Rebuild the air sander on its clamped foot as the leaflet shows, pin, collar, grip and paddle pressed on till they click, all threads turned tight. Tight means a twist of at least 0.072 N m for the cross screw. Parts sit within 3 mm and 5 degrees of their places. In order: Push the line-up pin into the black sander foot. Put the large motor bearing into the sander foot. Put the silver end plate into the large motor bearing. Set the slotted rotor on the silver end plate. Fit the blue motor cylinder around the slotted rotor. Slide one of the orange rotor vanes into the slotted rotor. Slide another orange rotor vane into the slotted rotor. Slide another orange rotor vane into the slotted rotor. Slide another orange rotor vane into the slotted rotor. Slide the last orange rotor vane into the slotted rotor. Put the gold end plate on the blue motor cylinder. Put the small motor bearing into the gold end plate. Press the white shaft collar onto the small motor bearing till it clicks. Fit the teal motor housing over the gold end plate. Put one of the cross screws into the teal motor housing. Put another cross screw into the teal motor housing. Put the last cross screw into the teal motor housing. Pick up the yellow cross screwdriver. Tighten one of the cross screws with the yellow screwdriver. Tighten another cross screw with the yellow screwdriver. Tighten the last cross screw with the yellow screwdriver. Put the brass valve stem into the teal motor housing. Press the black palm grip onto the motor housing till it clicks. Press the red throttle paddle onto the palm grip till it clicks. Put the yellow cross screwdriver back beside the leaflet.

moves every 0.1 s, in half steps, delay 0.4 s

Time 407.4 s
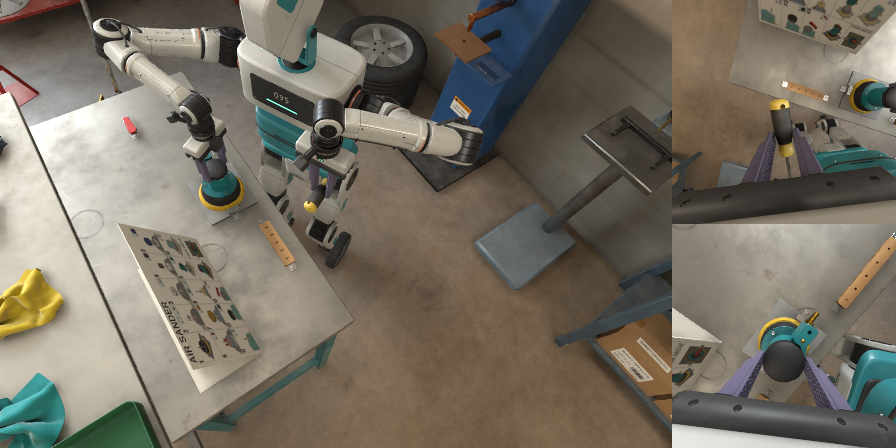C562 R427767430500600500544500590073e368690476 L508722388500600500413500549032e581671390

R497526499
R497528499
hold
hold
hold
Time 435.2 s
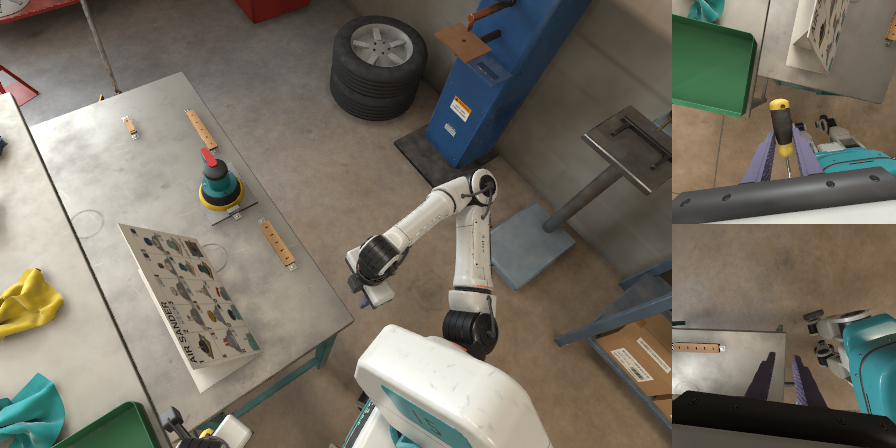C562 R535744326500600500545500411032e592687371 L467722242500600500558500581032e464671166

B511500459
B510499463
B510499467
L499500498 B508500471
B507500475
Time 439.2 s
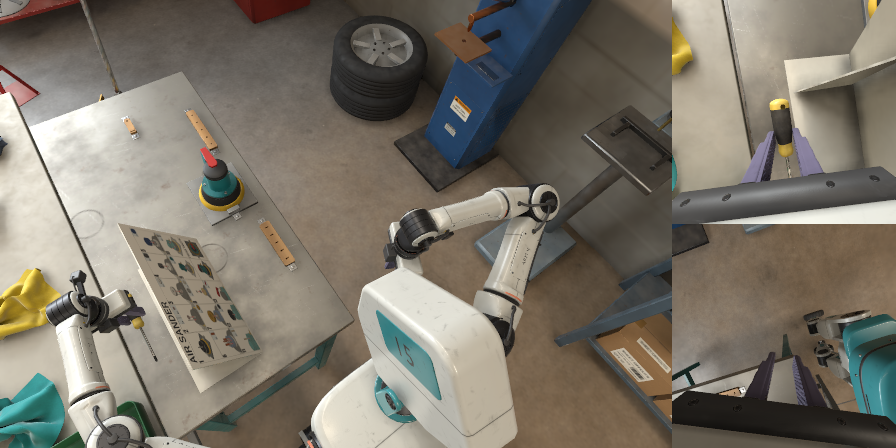C562 R555744340500600500514500401032e625687364 L387783318511597521582479554032e423705243

L500516500
L500516500
L500510500
hold
hold
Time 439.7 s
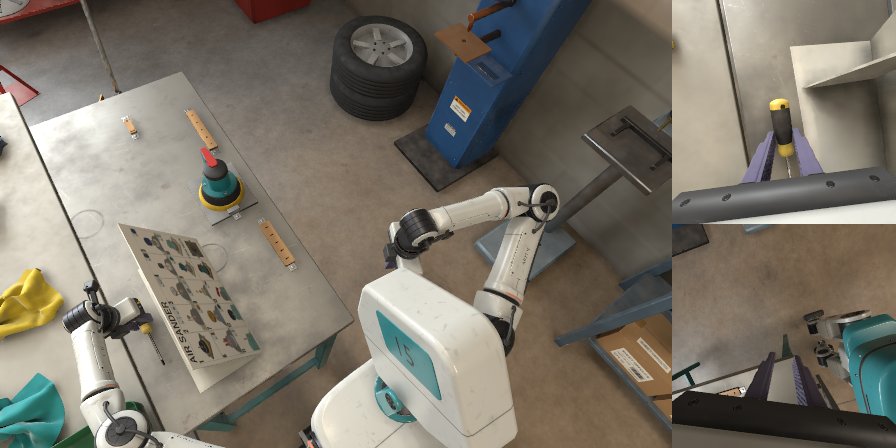C562 R555744340500600500514500401032e625687364 L387797319511597521582479554032e423712245

L500502500501502502510
L500502500501502502504
L500502500500500500500
hold
hold
L500500500500500500508
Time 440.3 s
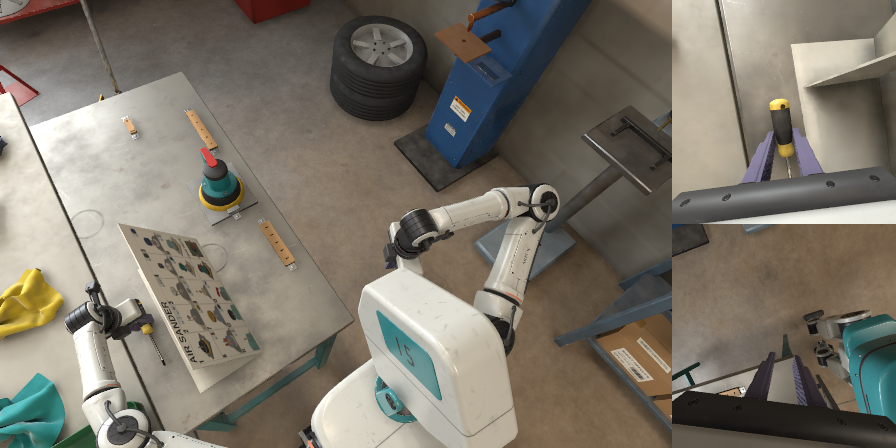C562 R555744340500600500514500401032e625687364 L387798319510597522582479553032e423713246

L500500500
hold
hold
hold
hold
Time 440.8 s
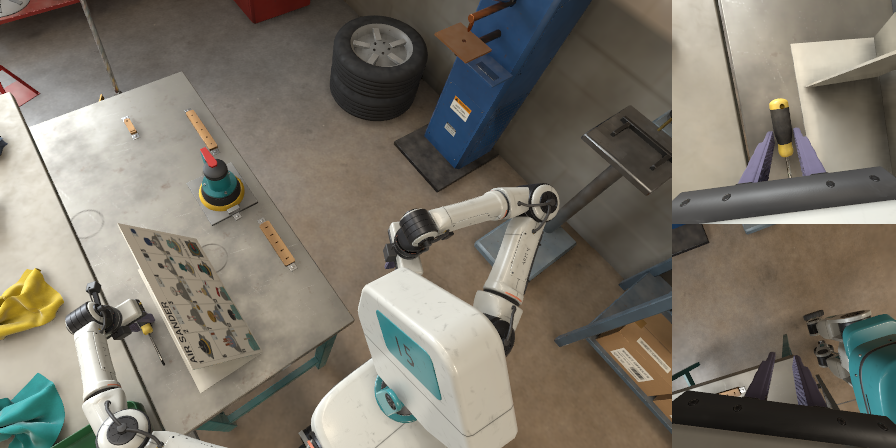C562 R555744340500600500514500401032e625687364 L388798319510597521582479553036e423713246

L499484496
L496464491
L492442486
L493426483
L491410482
L492404480500500500500
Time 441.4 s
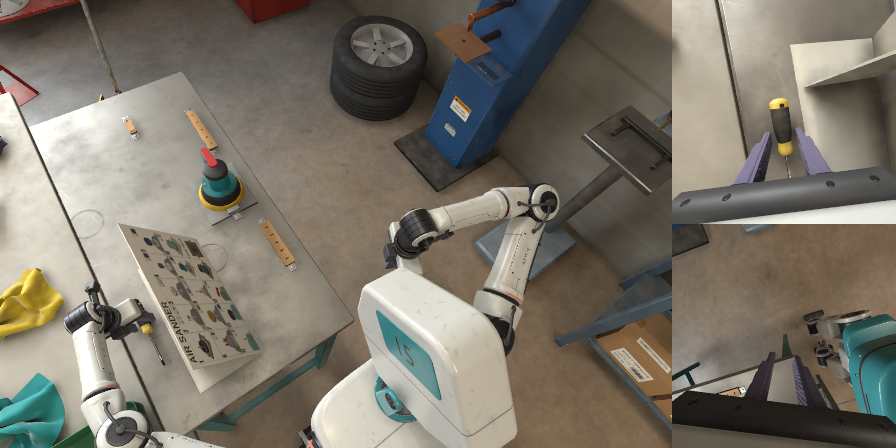C562 R555744340500600500514500401032e625687364 L387796318510597521582479553044e423712245

L492410480
L493424481
L493444488
L495464493
L499482496
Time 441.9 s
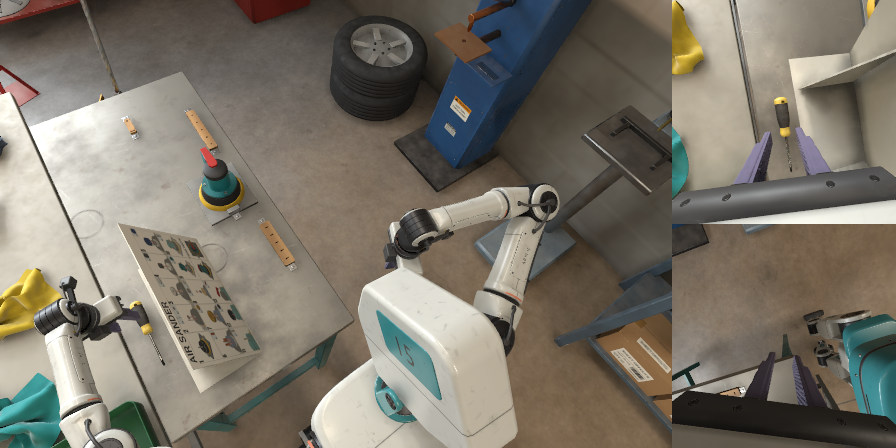C562 R555744340500600500514500401032e625687364 L385773313510597522582480554044e422703238

hold
hold
hold
hold
hold
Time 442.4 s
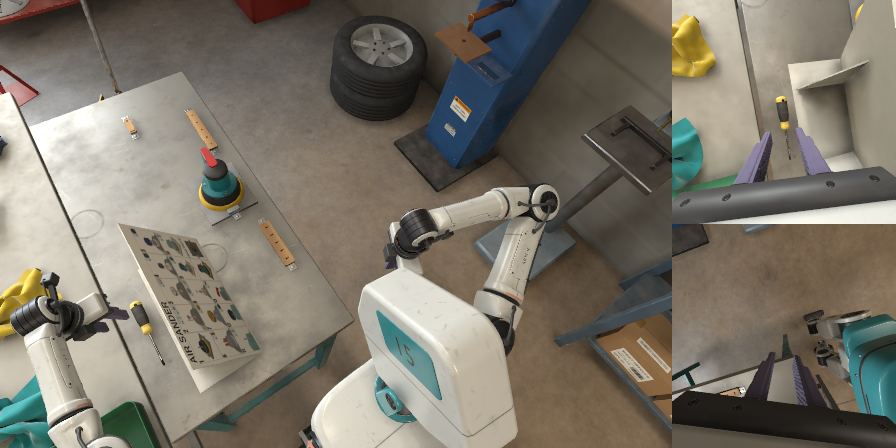C562 R555744340500600500514500401032e625687364 L384762311510597522582480554044e423698236

hold
hold
hold
hold
hold
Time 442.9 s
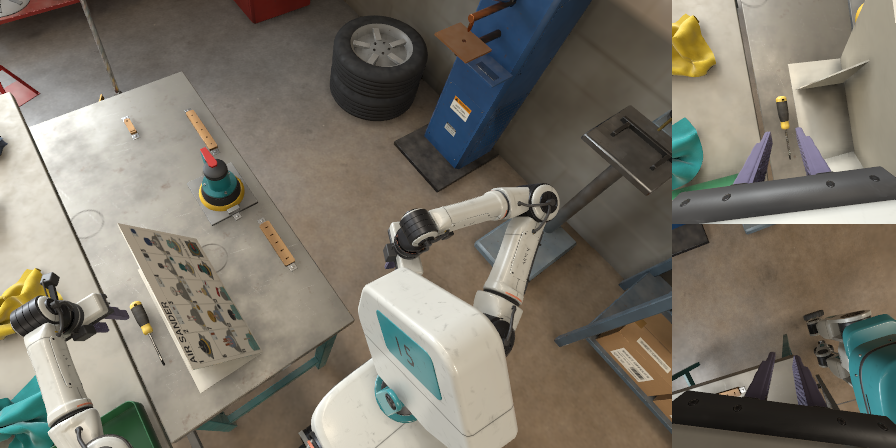C562 R555744340500600500514500401032e625687364 L384762311510597522582480554044e423698236

hold
hold
hold
hold
hold
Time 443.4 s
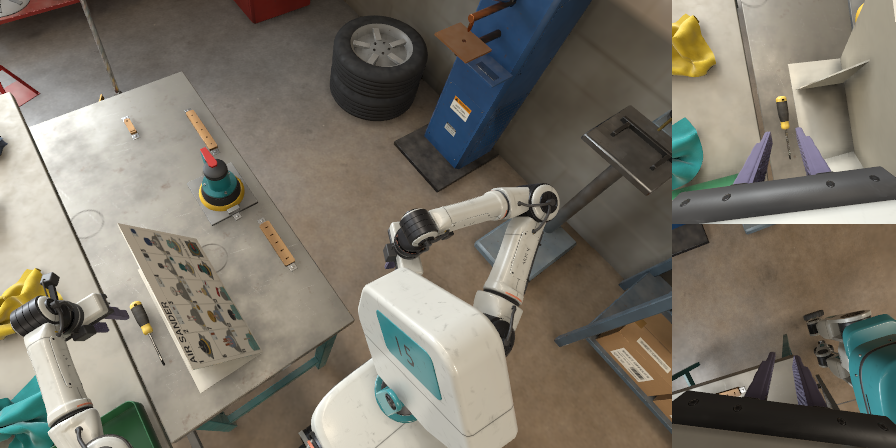C562 R555744340500600500514500401032e625687364 L384762311510597522582480554044e423698236

done
